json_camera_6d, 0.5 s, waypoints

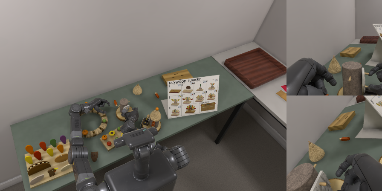R -107 108 1613, -49 -21 85, 84 -36 40, 39, tips 15 9 115, 15 84 117, 6 43 74, -10 40 66, -22 39 60. L -250 86 1566, 66 44 61, -36 90 -25, 27, tips 15 -18 124, 15 -76 126, 6 -44 74, -10 -40 66, -22 -39 60. Base. Camera 1374, 7 -65 -75
{"right": {"position": [-0.107, 0.108, 1.613], "rotation": [-0.222, -0.910, -0.351, 0.841, -0.361, 0.403], "gripper": 0.039, "thumb": [0.015, 0.009, 0.115], "index": [0.015, 0.084, 0.117], "middle": [0.006, 0.043, 0.074], "ring": [-0.010, 0.040, 0.066], "little": [-0.022, 0.039, 0.060]}, "left": {"position": [-0.250, 0.086, 1.566], "rotation": [0.654, 0.052, -0.755, -0.361, 0.898, -0.252], "gripper": 0.027, "thumb": [0.015, -0.018, 0.124], "index": [0.015, -0.076, 0.126], "middle": [0.006, -0.044, 0.074], "ring": [-0.010, -0.040, 0.066], "little": [-0.022, -0.039, 0.060]}, "base": [0.000, 0.000, 0.000]}

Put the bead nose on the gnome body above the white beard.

{"right": {"position": [-0.095, 0.123, 1.602], "rotation": [-0.223, -0.910, -0.350, 0.841, -0.361, 0.403], "gripper": 0.039, "thumb": [0.015, 0.009, 0.116], "index": [0.015, 0.084, 0.117], "middle": [0.006, 0.043, 0.074], "ring": [-0.010, 0.040, 0.066], "little": [-0.021, 0.039, 0.060]}, "left": {"position": [-0.250, 0.086, 1.566], "rotation": [0.654, 0.051, -0.755, -0.362, 0.898, -0.252], "gripper": 0.027, "thumb": [0.015, -0.018, 0.124], "index": [0.015, -0.076, 0.126], "middle": [0.006, -0.044, 0.074], "ring": [-0.010, -0.040, 0.065], "little": [-0.021, -0.039, 0.060]}, "base": [0.000, 0.000, 0.000]}
